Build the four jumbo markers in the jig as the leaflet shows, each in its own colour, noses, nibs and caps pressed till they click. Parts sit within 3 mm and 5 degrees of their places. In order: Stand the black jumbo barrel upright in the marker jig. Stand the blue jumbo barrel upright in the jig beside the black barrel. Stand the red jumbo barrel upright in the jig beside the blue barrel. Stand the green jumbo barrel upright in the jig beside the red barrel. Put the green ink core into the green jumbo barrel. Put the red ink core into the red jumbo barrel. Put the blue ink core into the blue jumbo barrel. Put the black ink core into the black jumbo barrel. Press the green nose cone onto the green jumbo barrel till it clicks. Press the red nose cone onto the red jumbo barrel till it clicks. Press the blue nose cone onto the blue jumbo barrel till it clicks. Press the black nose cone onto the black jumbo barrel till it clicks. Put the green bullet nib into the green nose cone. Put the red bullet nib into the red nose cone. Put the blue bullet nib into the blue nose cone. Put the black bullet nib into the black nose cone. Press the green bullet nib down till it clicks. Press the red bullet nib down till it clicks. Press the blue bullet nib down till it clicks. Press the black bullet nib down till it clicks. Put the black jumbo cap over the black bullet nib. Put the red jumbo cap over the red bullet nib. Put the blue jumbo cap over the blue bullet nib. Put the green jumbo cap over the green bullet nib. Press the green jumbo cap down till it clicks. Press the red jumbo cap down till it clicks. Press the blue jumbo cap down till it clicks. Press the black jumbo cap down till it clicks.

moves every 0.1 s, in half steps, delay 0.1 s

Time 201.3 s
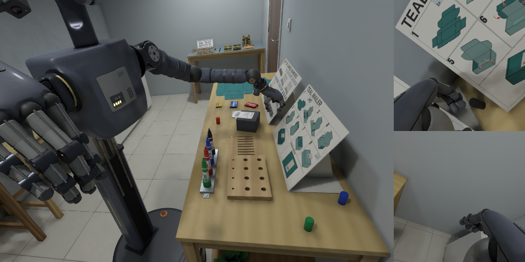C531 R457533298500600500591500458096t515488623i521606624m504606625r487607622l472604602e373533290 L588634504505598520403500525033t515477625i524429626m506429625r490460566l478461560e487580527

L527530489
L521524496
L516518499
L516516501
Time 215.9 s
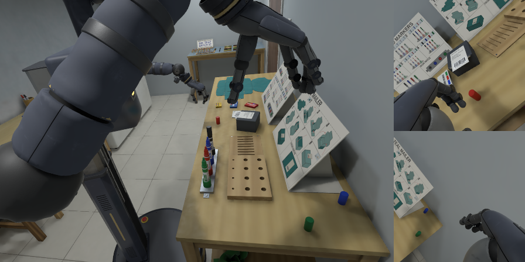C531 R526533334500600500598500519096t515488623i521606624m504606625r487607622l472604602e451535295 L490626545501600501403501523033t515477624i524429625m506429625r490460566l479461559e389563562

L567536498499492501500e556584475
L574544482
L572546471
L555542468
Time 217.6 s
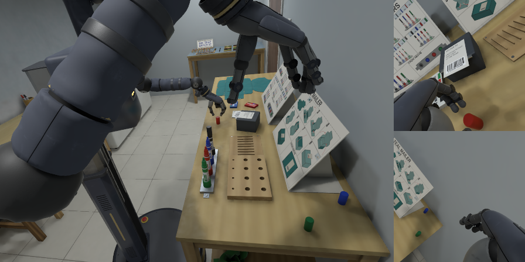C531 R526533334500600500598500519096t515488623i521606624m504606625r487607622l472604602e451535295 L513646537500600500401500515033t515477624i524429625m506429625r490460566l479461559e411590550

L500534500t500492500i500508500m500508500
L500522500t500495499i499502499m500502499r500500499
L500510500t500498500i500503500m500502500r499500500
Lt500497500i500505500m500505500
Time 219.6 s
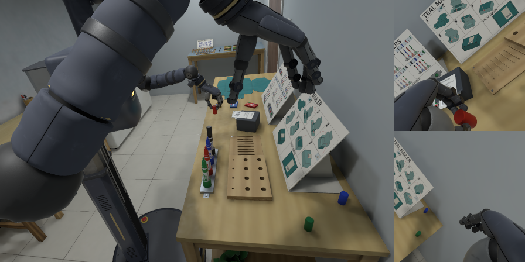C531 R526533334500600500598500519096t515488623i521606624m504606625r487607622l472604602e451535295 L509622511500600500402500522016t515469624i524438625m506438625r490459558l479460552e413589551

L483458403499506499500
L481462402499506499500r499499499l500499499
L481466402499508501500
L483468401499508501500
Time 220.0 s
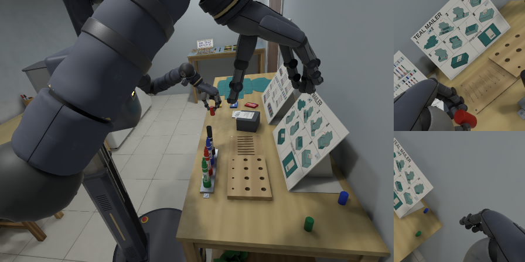C531 R526533334500600500598500519096t515488623i521606624m504606625r487607622l472604602e451535295 L505613490501600500404501527016t515469624i524438625m506438625r490458556l478459551e422594545

L481472399500506500500
L481476399500506500500
L481478399500508500500
L480480398497508500500
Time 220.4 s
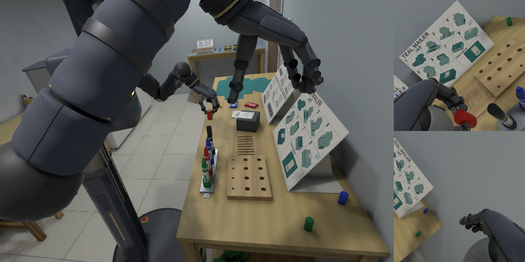C531 R526533334500600500598500519096t515488623i521606624m504606625r487607622l472604602e451535295 L501607467501600499405501532016t515469624i524438625m506438625r490458556l478458551e436601533

L480484395497508500500
L482490396500508500500
L480496398500506500500
L481506402499506499500e547492439
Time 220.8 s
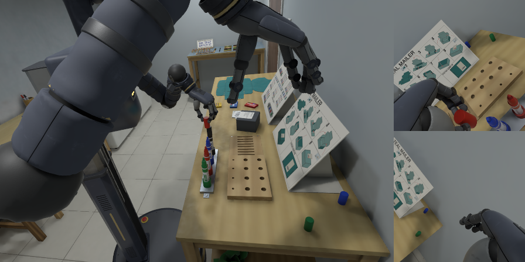C531 R526533334500600500598500519096t515488623i521606624m504606625r487607622l472604602e451535295 L497604444501600499407502537016t515469624i524438625m506438625r490458556l478458551e449605515

L484514410499506499500e553476466
L486524433e533484474
L490530454
L494528476
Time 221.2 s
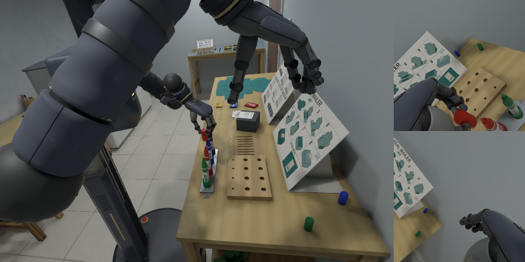C531 R526533334500600500598500519096t515488623i521606624m504606625r487607622l472604602e451535295 L494607427502600499408502540016t515469624i524438625m506438625r490458556l478458551e458602505

L496520490
L500512500
L501504501
hold
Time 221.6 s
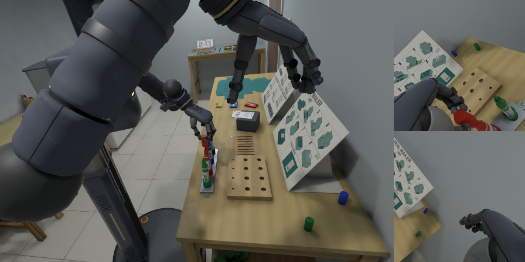C531 R526533334500600500598500519096t515488623i521606624m504606625r487607622l472604602e451535295 L493612424502600498408502540016t515469624i524438625m506438625r490458556l478458551e457604503

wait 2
L500500500501500501500
L501502501501500504500
L501508501t503486496r500499500
L501512501
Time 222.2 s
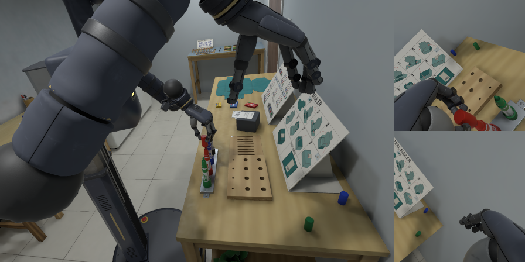C531 R526533334500600500598500519096t515488623i521606624m504606625r487607622l472604602e451535295 L494612424500600499408501540016t515469624i524438625m506438625r490458556l478458551e457604503

L499520501
L499528501
L500532500
L500530500t501490497i499506499m500504499
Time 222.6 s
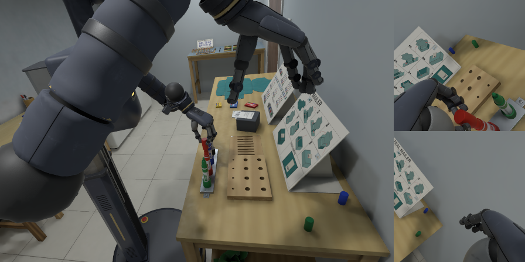C531 R526533334500600500598500519096t515488623i521606624m504606625r487607622l472604602e451535295 L494616424500600499408500540016t516469624i524438625m506438625r490457556l478458551e455605504

L500524500t500496499i500502499m500501499
L499518501t500501500i500499500m500499500
L499510501t500502500i500498500m500498500
Lt500503500i500497500m500497500
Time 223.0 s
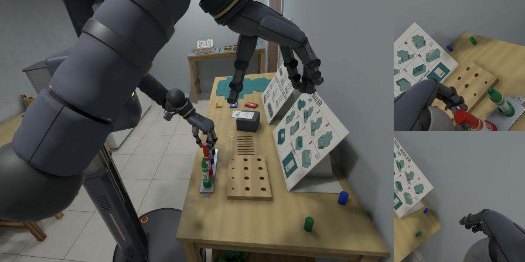C531 R526533334500600500598500519096t515488623i521606624m504606625r487607622l472604602e451535295 L494622424500600499408500540018t515470624i524437626m506437625r490457556l478458551e452606506

Lt500504500i500496500m500496500
hold
Lt500502500r500502503l500501504
Lm500499500r500501503l500501503 E498500
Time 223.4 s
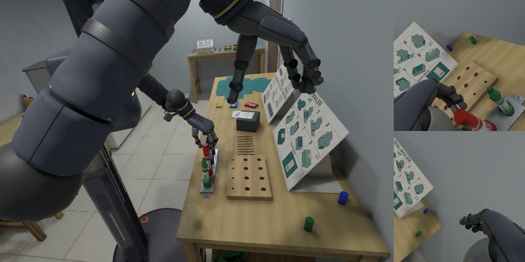C531 R526533334500600500598500519096t515488623i521606624m504606625r487607622l472604602e451535295 L494622424500600499408500540026t515474624i524433626m506433625r490457556l478458551e452607506

Lm500499500r500502507l501502506 E483502
Lr500500504l500500503 E455506
Li499500500r500500504l500500503 E421510
Lr500500502l500500502 E391514
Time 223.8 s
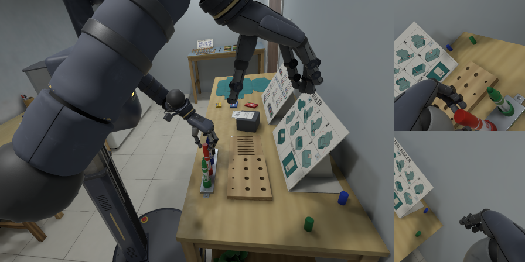C531 R526533334500600500598500519096t515488623i521606624m504606625r487607622l472604602e451535295 L494622424500600499408500540027t515475624i524432626m506432625r490459561l478460556e452607506

Lr500500502 E372516
E366517
Lr500500502l501500501 E374516
Lr500501501 E395514
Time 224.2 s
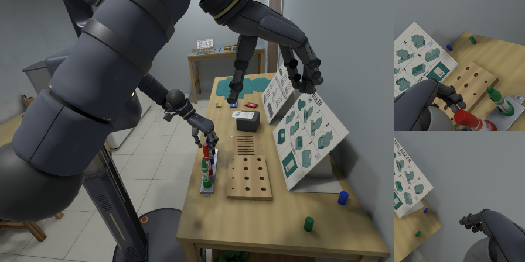C531 R526533334500600500598500519096t515488623i521606624m504606625r487607622l472604602e451535295 L494622424500600499408500540028t515475624i523432626m506432625r490459564l478460558e452606506

Lr500501501 E428510
Ll500501501
hold
hold
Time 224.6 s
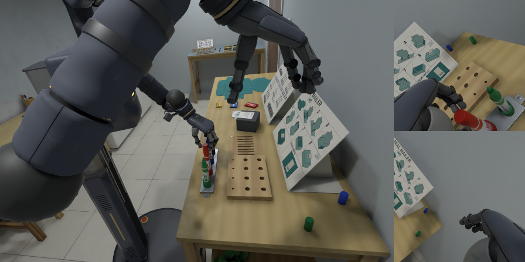C531 R526533334500600500598500519096t515488623i521606624m504606625r487607622l472604602e451535295 L494622424500600499408500540028t515475624i523432626m506432625r490460566l479460559e452606506

hold
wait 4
Ri501500500r500492501l500499501
Ri502500500m501500500r500462496l502480507
Rm502500500r502437471l505448499
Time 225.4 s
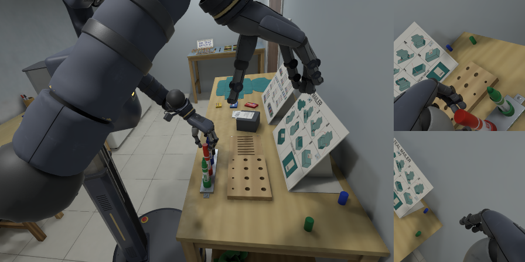C531 R526533334500600500598500519096t515488623i521606624m504606625r487607622l472604602e451535295 L494622424500600499408500540028t515475624i523432626m506432625r490460566l478461560e452606506

Ri502500500m502500500r502445450l507437472
Rr502471453l505457453
Rr501494474l502484460
Rl500499483
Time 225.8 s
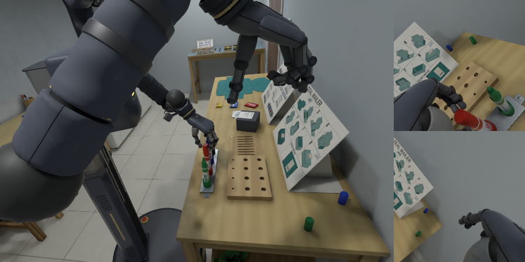C531 R526533334500600500598500519096t515488623i524605624m506606625r489540578l479539581e451535295 L494622424500600499408500540028t515475624i523432626m506432625r490460566l478461560e452606506

Rr501500498l501500497
R504502501t500508501i500489501m500492500r500500495l501500496 L500492500
R513508506t500512501i500485501m500488500 L500482500
R527520514502502500500t500512501i500486500m500488500 L500472500
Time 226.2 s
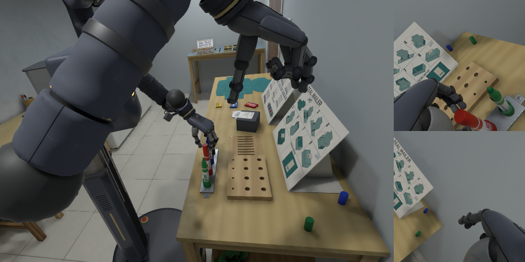C531 R526533334500600500598500519096t515488623i524605624m506606625r490540570l479538563e451535295 L494622424500600499408500540028t515475624i523432626m506432625r490460566l478461560e452606506

R546534523504504499500t500513500i500489500m500488500 L502464500
R562546528508510497500t500513500i500488500m500488500 L513464504
R570556533512514496500t500513500i500487500m500488500 L532472511500498500500e527482502
R573560534513516496500t500512500i500488500m500488500 L551478526500492500500
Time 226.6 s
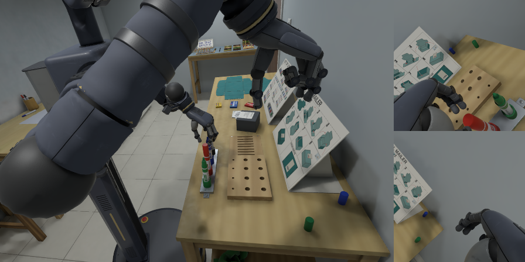C531 R534539338500600502599499517070t515503624i524587625m506591625r490540566l479539559e455535296 L494615424500600499408501540028t515475624i523432626m506432625r490460566l478461560e455605504

R575562534515520495500t500511500i500495500m500488500 L566476544500486500500
R573564534517520495500t500509500i500495500m500490500 L567476564500480500500e528460544
R573566534517520495500t500502500m500495500 L560476581500472500500e522458557
R570566533515520493500t500502500i500497500m500497500 L548480593500468500500
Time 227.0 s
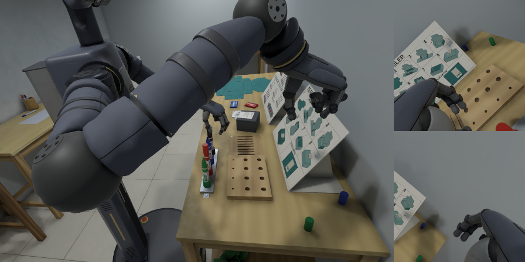C531 R553554347504599515600496502040t515519624i524574625m506574625r490540566l479539559e463537299 L508609433500600499405500531028t515475624i523432626m506432625r490460566l478461560e461598510

R568568533515520493500t500504499i500497499m500497499 L535488600500466500500
R566570531517520495500t501519496i499491498m500490497r500501498l500501498e540516520 L525490603502466500500
R566572530517520495500t500505499i500497499m500497499r500501500l500501500e542514523 L518492605502468500500
R566574530515520493500t500497501i500502501m500502501l500500501 L510496606500468500500
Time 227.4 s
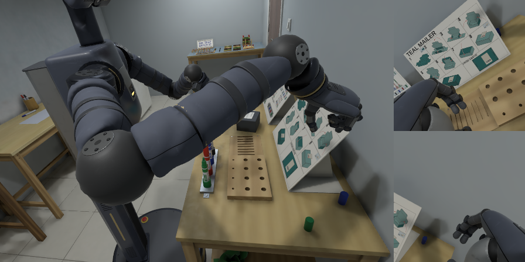C531 R568569355510596526599493486029t515525623i524569625m506569624r490540566l479539559e472540303 L516606455500600499400500505028t515475624i523432626m506432625r490460566l478461560e458595521

R564576530515520493500r500500501 L504498607500466500500
R562578528517520495500 L498498606502466500500
R559580527517522495500 L491500605502468502500
R555582525515522495500 L487500606500468502500e452484553
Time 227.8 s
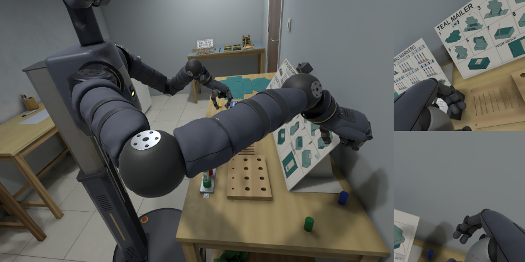C531 R583586362518592536595493471032t515523624i524571625m506571625r490540566l479539560e481546310 L517605479501600499402500480028t515475624i523432626m506432625r490460566l478461560e449593533

R553586524515520493500 L483500604500466500500e450482553
R550588522515520493500 L479502605502466500500e447482547
R546590521517520495500 L475502604502468500500
R542592519517522495500 L471502602500468500500
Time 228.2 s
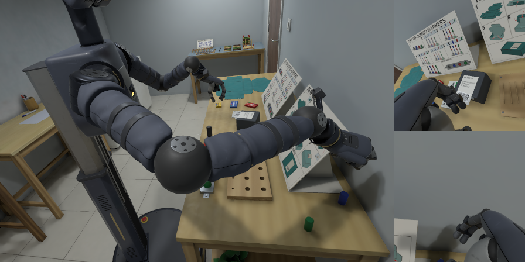C531 R595605368527586543590494456033t515523624i524571625m506571625r490540566l479539560e489556319 L513605503500600499411500455028t515475624i523432626m506432625r490460566l478461560e438590544

R537596516515522495500 L466504599500466502500
R531594513513520496500 L462504600502466502500
R524592510512516496500 L458504598502468500500
R515582506510512496500 L453502595500468500500e433458536
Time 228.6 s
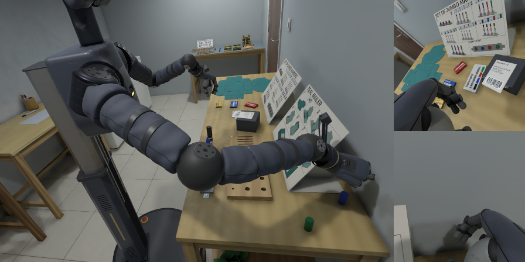C531 R603626372536580549582499443033t515523624i524571625m506571625r490540566l479539560e495568331 L505606525500600500425500434028t515475624i523432626m506432625r490460566l478461560e424585553

R509566503506508497500 L448500592500466500500e433452534
R504548499 L446502588502470502500e432448530
R502530500 L443502581502474502500
R502516498 L446502568500480500500
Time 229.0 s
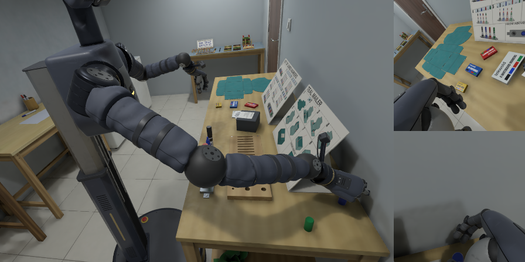C531 R606640373539577550579500438033t515523624i524571625m506571625r490540566l479539560e496576340 L496606544500600499441500419028t515475624i523432626m506432625r490460566l478461560e408574560

R500506498500502500500 L456500552500490500500
L467498536e456474503
L477500522502498502500e471498497
L486500513e483500497
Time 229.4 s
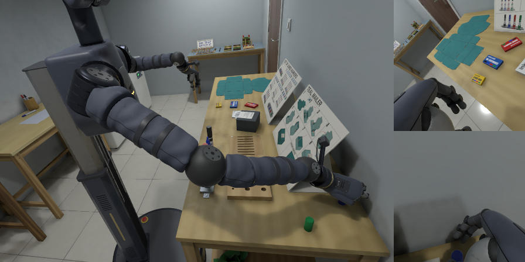C531 R606643373540577550578500437033t515523624i524571625m506571625r490540566l479539560e496577342 L484606558500600500451500413028t515475624i523432626m506432625r490460566l478461560e395563563

L495500507e494498499
L498500502500500500500
L500500500
hold
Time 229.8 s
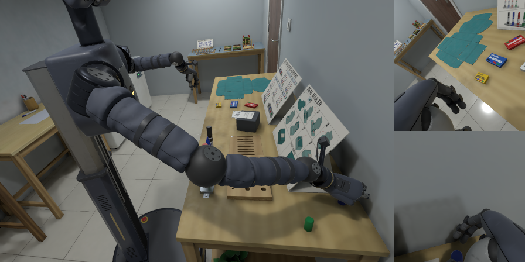C531 R606643373540577550578500437033t515523624i524571625m506571625r490540566l479539560e496577342 L482606560500600500451500413028t515475624i523432626m506432625r490460566l478461560e393563562

hold
R500508500
R500520500
R500534502
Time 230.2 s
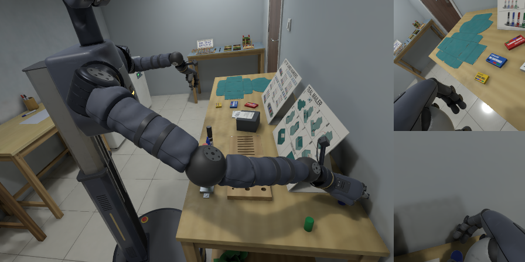C531 R606644373540577550578500437033t515523624i524571625m506571625r490540566l479539560e496578342 L482606560500600500451500413028t515475624i523432626m506432625r490460566l478461560e393563562

R500542500t500506500i500495500m500496500
R500536500i500489500m500490500
R500522500t500506500i500494500m500493500
R500510500t500505500i500494500m500495500
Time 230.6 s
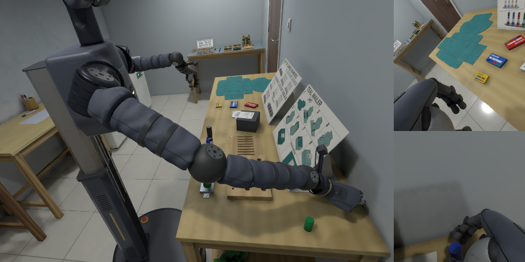C531 R606651373540577550578500437029t515525625i524569626m506569625r490540566l479539560e497581348 L482607560500600500451500413028t515475624i523432626m506432625r490460566l478461560e393563562

Rt500501500i500499500m500499500
Rt500506499i500496499m500497499r500500499l500500499
Rt501511497i499494498m500494498r500500497l501500497
Rt501514496i499492498m500493497
Ri499493498r500500497
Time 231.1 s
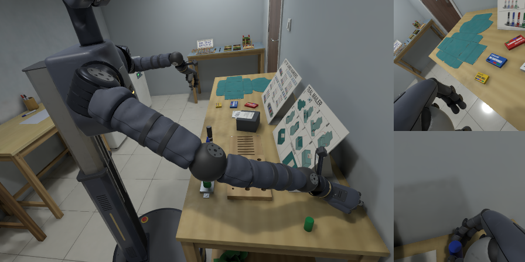C531 R606653373540577550578500437018t516529625i524562625m506562625r490540564l479539558e497581350 L482606560500600500451500413028t515475624i523432626m506432625r490460566l478461560e393563562

Rt500515496i499491498m500492497r500500497l501501497
R500490500
R498478498r500500497
R485470494r500500497l500500498
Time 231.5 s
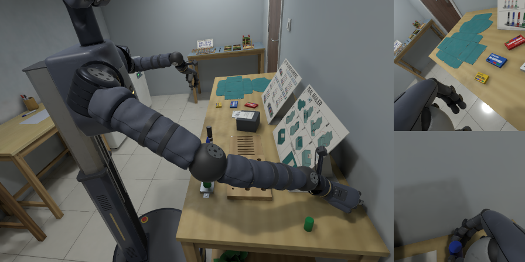C531 R606652373540577550578500437017t515529624i524561626m507562625r490540561l479540555e497581349 L482607560500600500451500413028t515475624i523432626m506432625r490460566l478461560e393563562

R466468490502498500500
R443460485502490500500t502515495i498493497r500501497l500500498
R424450484500484498500
R412446493500476498500
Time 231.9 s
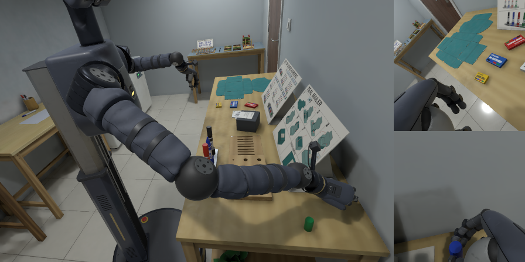C531 R597643371538577552581500441017t515529624i524561626m507562625r490540558l479540553e491579334 L482607560500600500451500413028t515475624i523432626m506432625r490460566l478461560e393563562

R407448503502470500500r500501499l500501499
R405450514502468502500
R407452524500466502500
R408456534500466500500t503515496r499501499l500501499
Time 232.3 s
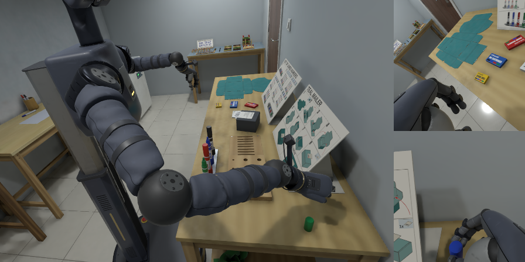C531 R576632372527577559591499459017t515529624i524561625m507562625r490541557l478541552e478569315 L482606560500600500451500413028t515475624i523432626m506432625r490460566l478461560e393563562

R409460540502466500500
R411462547502466500500
R416462553502468500500
R417466559502468502500
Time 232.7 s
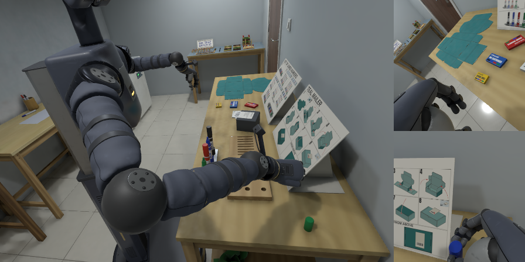C531 R555623381512576563599499483017t516529624i524561625m507562625r490542556l478542551e470559305 L482606560500600500451500413028t515475624i523432626m506432625r490460566l478461560e393563562

R419470562500466500500
R422472568500466500500e499476494
R423474572502468500500e506482499
R425476573502468500500
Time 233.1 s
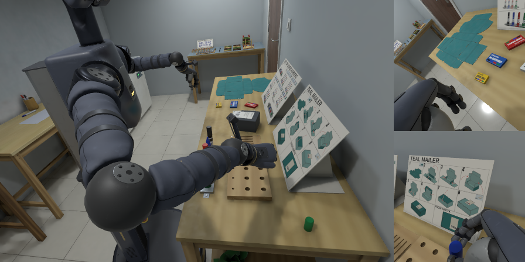C531 R537616395496576565600499507017t516529624i524561625m507562625r490542556l478542551e468553303 L482606560500600500451500413028t515475624i523432626m506432625r490460566l478461560e393563562

R425478575500468500500
R428480579500468500500
R430484581500468500500
R433486582502468500500
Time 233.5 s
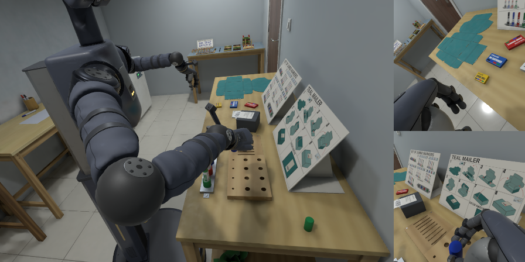C531 R519611412481576562595498531017t516529624i524561625m507562625r490542556l478542551e471553304 L482606560500600500451500413028t515475624i523432626m506432625r490460566l478461560e393563562

R435490584502468502500t500515496m499493497r500501500
R439494583500472500500
R444498578500478500500
R452502567500484500500e540530542
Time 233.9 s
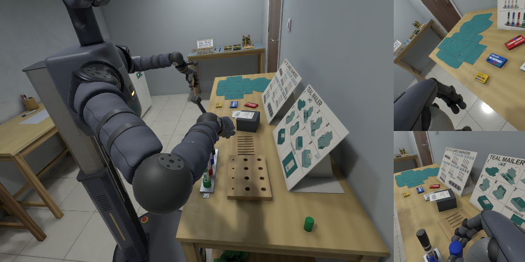C531 R504609430468576556586498552017t515529624i524561625m506562625r490543556l478542551e480558312 L482606560500600500451500413028t515475624i523432626m506432625r490460566l478461560e393563562

R464506551500492500500e528528536
R477510532
R489512516
R495508505502500500500
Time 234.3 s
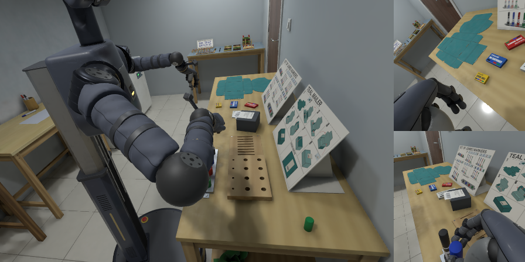C531 R497611440465576554583498556017t515529624i524561625m506562625r490543556l478542551e486564319 L482607560500600500451500413028t515475624i523432626m506432625r490460566l478461560e393563562

R498502500
hold
hold
hold
R502500502494500499500
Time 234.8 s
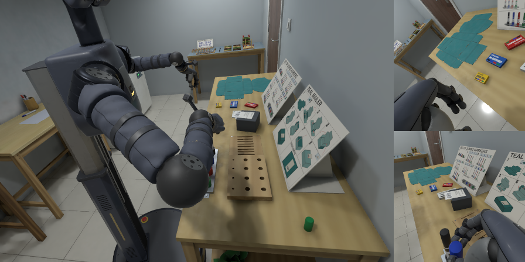C531 R497612440465576555583498556017t515529624i524561625m506562625r490543556l478542551e486566320 L482607560500600500451500413028t515475624i523432626m506432625r490460566l478461560e393563562

R503502504489500498500
R500506502
R498512502
R500520500
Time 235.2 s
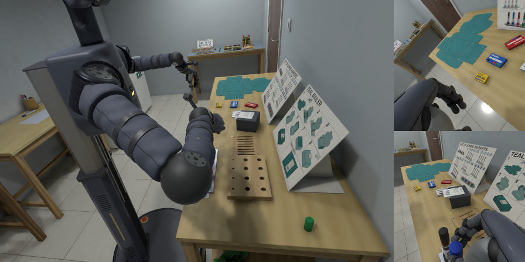C531 R497613440465579551583499556017t515529624i524561625m506562625r490543556l478542551e488566322 L482607560500600500451500413028t515475624i523432626m506432625r490460566l478461560e393563562

R500526498
R500530498
R500532500t501511497i499495499m500495498
R500526502t500504499i500498499m500498499
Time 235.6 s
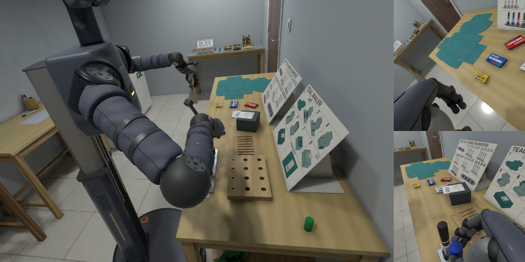C531 R497619440465578551582499557017t515529624i524561625m506562625r490543556l478542551e487568322 L482606560500600500451500413028t515475624i523432626m506432625r490460566l478461560e393563562

R500518500t500499500i500501500m500501500
Rt500498500i500502500m500502500
R500502500t500497500i500503500m500503500
Rt500497500i500504500m500504500
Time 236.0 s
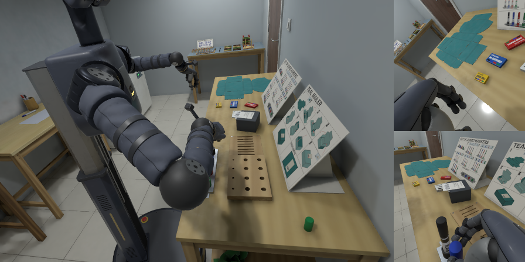C531 R497622441465579551583499556021t515527624i524563625m506564625r490543556l478542551e486571323 L482606560500600500451500413028t515475624i523432626m506432625r490460566l478461560e393563562

Ri500504500m500504500
R500498500498500500500t500499500r500500503l500499501
R500490500i500502500r500499504l501498505
R500480500r500496505l500498504
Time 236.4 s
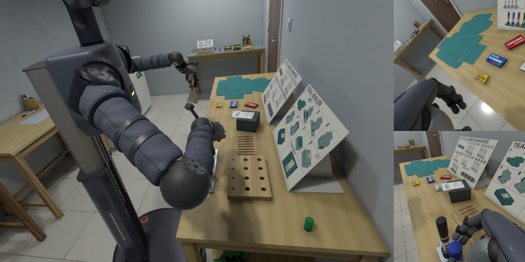C531 R497622441465579551583500556028t515525624i524567625m506568625r490543557l478541551e486571323 L482607560500600500451500413028t515475624i523432626m506432625r490460566l478461560e393563562

R500464498r500498506l501498504
R500450500t500501500r500500504l501499505
R500450500r500501503l501500504
R498456500r500500502
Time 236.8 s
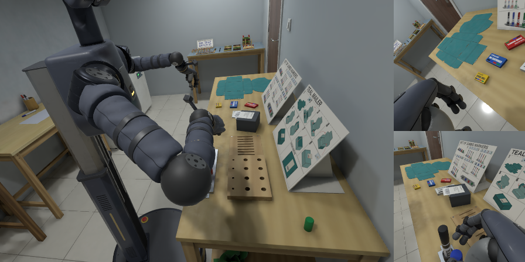C531 R497613441465579551583500556028t515525624i524568625m506568625r490541564l479539558e488567322 L482606560500600500451500413028t515475624i523432626m506432625r490460566l478461560e393563562

R500468500
R502480500r500499501l500500501
R500492500r500500501
hold
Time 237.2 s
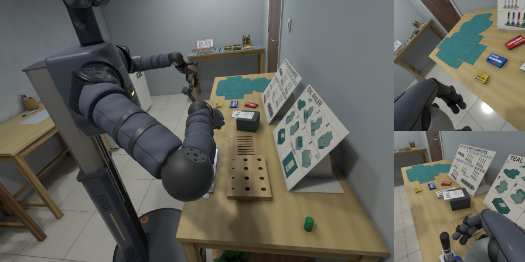C531 R497607441465579551583500556027t515526624i524568625m506568625r490540565l479539559e489564322 L482607560500600500451500413028t515475624i523432626m506432625r490460566l478461560e393563562

hold
B496500500
B483500500
R496498499 B468500500
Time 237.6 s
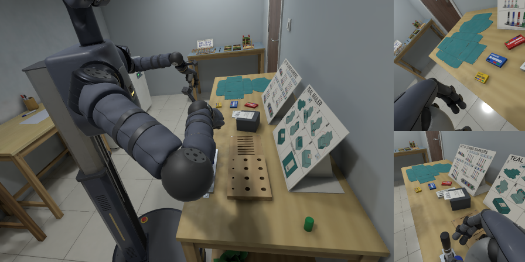C531 R497607440465579551583500556027t515526624i524568625m506568625r490540566l479539560e488563321 L482607560500600500451500413028t515475624i523432626m506432625r490460566l478461560e392563562

B459500500
B459500500
B469500500
B486500500
